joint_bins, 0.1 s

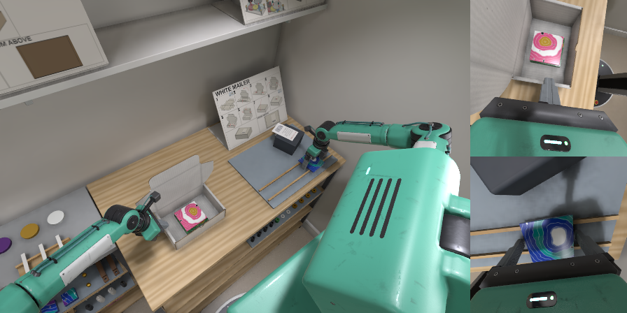R joints 67 77 -100 85 87 -56 3, 481 -609 848, 1 0 -100, 11 -99 0, 108. L joints 77 48 -104 107 91 -44 -33, 530 130 934, 3 -50 -86, -100 -7 0, 0. Torso joints 748. Base. Camera 112 206 1799, 48 -42 -77, -58 -81 8

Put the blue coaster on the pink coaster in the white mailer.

128 128 128 128 128 128 128 203 128 128 128 128 128 128 128 0 128 128 128 128
